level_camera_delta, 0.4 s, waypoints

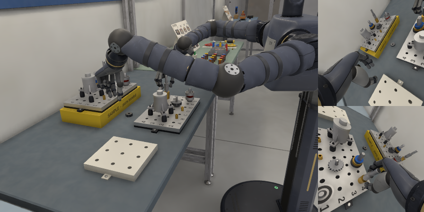R 18 413 1200, -3 100 -6, -93 -5 -37, 31, tips 15 24 125, 24 70 125, 7 70 126, -10 42 63, -22 40 57. L -164 312 825, 0 100 0, 61 0 -80, 31, tips 15 -23 124, 24 -69 125, 6 -70 125, -10 -40 66, -22 -39 59. Base. Camera 504, -2 40 92, 100 4 0

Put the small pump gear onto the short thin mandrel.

R500491500500500500499t500500500i500500500m500500500r500499502l501500502 L500505509500493500511t500506500i500494500m500494500r500500499l500500500 B500500500
